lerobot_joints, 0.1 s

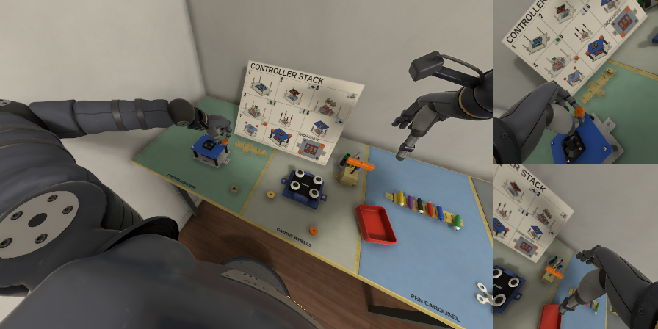R joints 84 42 -58 115 -118 103 -118, 524 -157 1093, 0 0 -100, 100 0 0, 96, tips 15 -12 123, 21 106 124, 4 106 125, -13 107 122, -28 104 102. L joints 86 82 -101 122 56 -42 39, 488 324 898, 8 -2 -100, -96 26 -8, 7, tips 16 -31 124, 15 -62 125, 7 -44 70, -10 -40 62, -21 -39 56. Torso joints 658. Head 27 53. Camera 116 34 1361, 53 27 -80, 45 -89 0
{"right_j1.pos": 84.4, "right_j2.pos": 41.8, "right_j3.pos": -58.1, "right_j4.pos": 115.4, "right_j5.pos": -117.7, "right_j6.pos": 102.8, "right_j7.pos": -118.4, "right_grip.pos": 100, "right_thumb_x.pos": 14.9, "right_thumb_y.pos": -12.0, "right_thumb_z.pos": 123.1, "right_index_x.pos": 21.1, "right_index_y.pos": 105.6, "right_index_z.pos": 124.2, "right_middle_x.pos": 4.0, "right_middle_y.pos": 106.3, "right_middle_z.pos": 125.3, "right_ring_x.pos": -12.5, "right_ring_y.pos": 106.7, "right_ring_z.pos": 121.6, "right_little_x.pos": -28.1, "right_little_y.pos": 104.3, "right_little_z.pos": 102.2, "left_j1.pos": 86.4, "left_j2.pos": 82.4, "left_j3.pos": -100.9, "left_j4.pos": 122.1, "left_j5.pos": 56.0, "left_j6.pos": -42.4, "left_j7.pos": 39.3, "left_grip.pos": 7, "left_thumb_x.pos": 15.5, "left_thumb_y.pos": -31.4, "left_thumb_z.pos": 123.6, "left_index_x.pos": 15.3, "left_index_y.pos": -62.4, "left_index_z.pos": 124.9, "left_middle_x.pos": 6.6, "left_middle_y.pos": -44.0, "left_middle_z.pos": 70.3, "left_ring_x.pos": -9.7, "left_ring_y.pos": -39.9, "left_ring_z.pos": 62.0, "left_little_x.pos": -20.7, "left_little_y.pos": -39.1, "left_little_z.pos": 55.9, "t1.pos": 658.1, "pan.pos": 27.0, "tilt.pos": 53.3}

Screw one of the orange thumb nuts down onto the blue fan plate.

{"right_j1.pos": 84.4, "right_j2.pos": 41.8, "right_j3.pos": -58.1, "right_j4.pos": 115.5, "right_j5.pos": -117.7, "right_j6.pos": 102.9, "right_j7.pos": -118.4, "right_grip.pos": 100, "right_thumb_x.pos": 14.9, "right_thumb_y.pos": -12.0, "right_thumb_z.pos": 123.1, "right_index_x.pos": 21.1, "right_index_y.pos": 105.6, "right_index_z.pos": 124.3, "right_middle_x.pos": 3.9, "right_middle_y.pos": 106.3, "right_middle_z.pos": 125.3, "right_ring_x.pos": -12.6, "right_ring_y.pos": 106.7, "right_ring_z.pos": 121.6, "right_little_x.pos": -28.2, "right_little_y.pos": 104.3, "right_little_z.pos": 102.2, "left_j1.pos": 87.0, "left_j2.pos": 83.0, "left_j3.pos": -101.0, "left_j4.pos": 118.0, "left_j5.pos": 72.4, "left_j6.pos": -36.8, "left_j7.pos": 15.4, "left_grip.pos": 0, "left_thumb_x.pos": 20.2, "left_thumb_y.pos": -68.9, "left_thumb_z.pos": 105.0, "left_index_x.pos": 23.3, "left_index_y.pos": -25.8, "left_index_z.pos": 104.7, "left_middle_x.pos": 6.6, "left_middle_y.pos": -44.0, "left_middle_z.pos": 67.3, "left_ring_x.pos": -9.7, "left_ring_y.pos": -39.9, "left_ring_z.pos": 59.1, "left_little_x.pos": -19.9, "left_little_y.pos": -39.1, "left_little_z.pos": 54.7, "t1.pos": 658.0, "pan.pos": 26.9, "tilt.pos": 53.3}
